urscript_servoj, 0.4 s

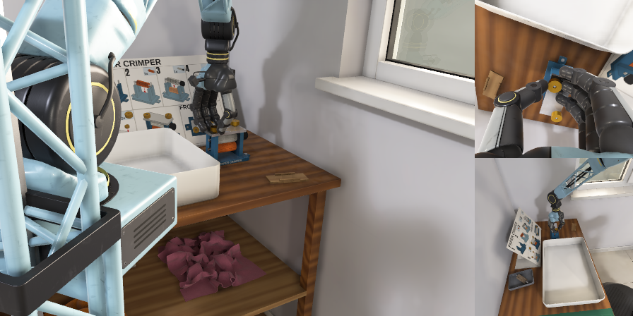R joints 1 45 12 88 -11 48 -52, 806 86 120, 0 0 -100, 40 92 0, 23, tips 0 -23 175, 30 18 177, 0 24 179, -30 15 177. Torso joints 474. Camera -387 -409 522, 88 31 -36, 35 -94 4
servoj([0.0220, 0.7937, 0.2041, 1.5297, -0.1923, 0.8413, -0.9077])
rq_move(216)
set_thumb([0.000, -0.023, 0.175])
set_index([0.030, 0.018, 0.177])
set_middle([0.000, 0.024, 0.179])
set_ring([-0.030, 0.015, 0.177])
set_torso([0.474])

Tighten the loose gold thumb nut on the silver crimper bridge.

servoj([-0.1189, 0.7895, -0.0065, 1.5202, 0.0095, 0.8407, -0.2402])
rq_move(241)
set_thumb([0.000, -0.015, 0.173])
set_middle([0.000, 0.015, 0.176])
